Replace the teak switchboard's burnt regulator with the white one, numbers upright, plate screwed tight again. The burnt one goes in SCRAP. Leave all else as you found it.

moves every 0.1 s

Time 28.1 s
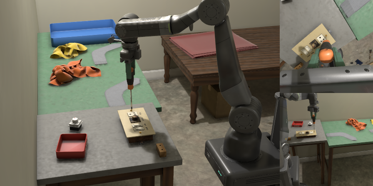C528 R484692654501600500545500589031e560606610

R501499499500556500500
R501499499500556500500
R501499499500556500500
R501499499500557501500
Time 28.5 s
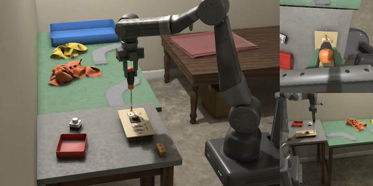C528 R484692654501600499597499524031e560606611

R501499499500557501500
R501499499500556500500
R501500499500552500500
R501502499500532500500
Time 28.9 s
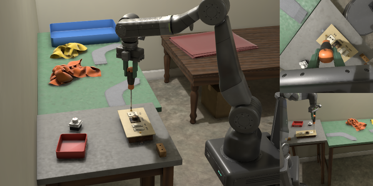C528 R484692654500600499582500443031e561606610

R501504499500507500500
R501504500500478500500
R501504500501454500500
R501504500501444500500
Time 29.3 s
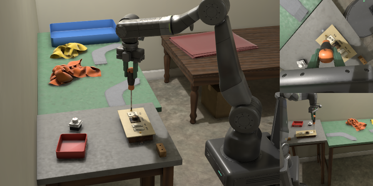C528 R484693654500600499594500466031e560606611

R501504500500443500500
R500504500500443500500
R500504500500442500500
R500504500500442500500
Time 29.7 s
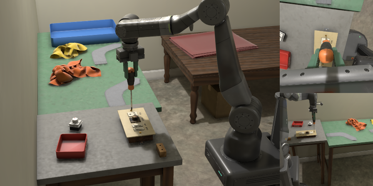C528 R484693654501600500587500550031e560606611

R500504500500442500500
R500504499500442500500
R500504499500442500500
R500504499500442500500
